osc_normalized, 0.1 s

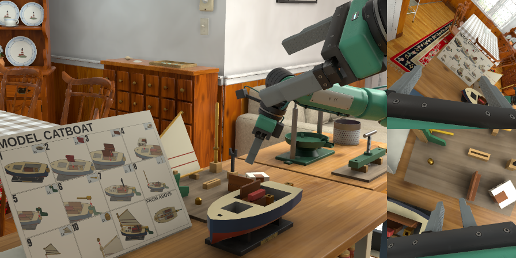R 555 -395 133, 35 -1 -94, -2 -100 0, 29. L 466 318 450, 83 -36 -43, -17 -89 42, 110. Camera 450 995 527, 18 -96 -23, -98 -19 2

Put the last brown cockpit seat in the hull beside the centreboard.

[0.013, -0.051, -0.010, -0.005, -0.023, -0.112, 0.47, 0.000, 0.000, 0.000, 0.000, 0.000, 0.000, -1.00]
